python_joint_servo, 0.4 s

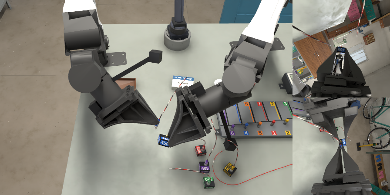R joints 2 2 108 31 59 97, 463 -160 192, 52 53 -67, 82 -7 57, 6. L joints 36 34 80 6 50 -56, 498 -122 151, 16 -91 -37, 83 -8 56, 24. Camera 786 -217 692, -61 8 -79, 13 99 -1
right.servo_j([0.039, 0.034, 1.879, 0.549, 1.036, 1.694])
right.gripper.move(0.006)
left.servo_j([0.633, 0.589, 1.388, 0.099, 0.873, -0.983])
left.gripper.move(0.024)

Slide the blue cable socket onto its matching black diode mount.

right.servo_j([0.089, 0.060, 1.890, 0.495, 1.059, 1.743])
right.gripper.move(0.001)
left.gripper.move(0.014)
